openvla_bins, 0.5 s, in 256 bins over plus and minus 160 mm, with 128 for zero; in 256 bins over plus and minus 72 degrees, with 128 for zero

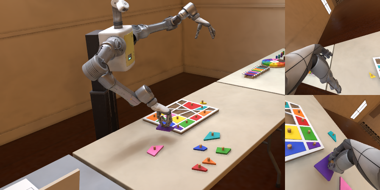R 131 175 1780, 7 93 35, 97 2 -23, 6, tips 16 38 134, 25 60 136, 7 60 136, -11 45 67. L 458 -428 2212, 7 93 36, -97 -2 25, 104, tips 9 10 133, 25 -112 135, 7 -113 135, -11 -113 131. Base. Camera 892, -7 -93 -35

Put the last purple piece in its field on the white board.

179 97 199 125 88 113 0 128 128 128 128 128 128 128 128 128 128 128 128 128 128 128 128 128 128 255 128 128 128 128 128 128 128 128 128 128 128 128 128 128 128
